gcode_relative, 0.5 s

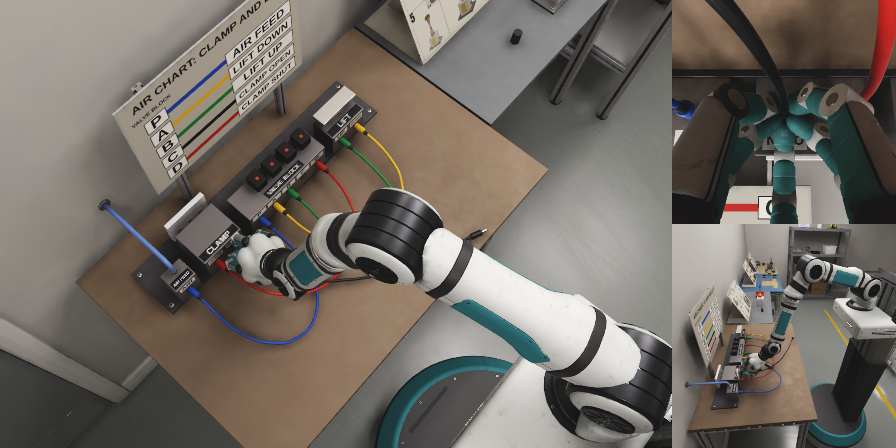R 713 124 905, 68 0 -74, 60 59 55, 8, tips 0 -14 146, 15 -4 146, 7 7 143, -6 9 144, -8 -4 144. Base. Camera 239 367 2264, 25 -28 -93, -75 -66 0

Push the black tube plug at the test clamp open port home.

G91 G1 X-3.0 Y0.1 Z0.3 A0.0 B0.0 C0.0 S21.3
M100 (thumb) 0.0 -17.1 6.9
M100 (index) 20.2 -7.2 10.8
M100 (middle) 12.7 17.0 10.6
M100 (ring) -13.7 18.2 11.2
M100 (little) -22.2 -6.7 11.1
M100 (base) 0.3 0.0 0.0
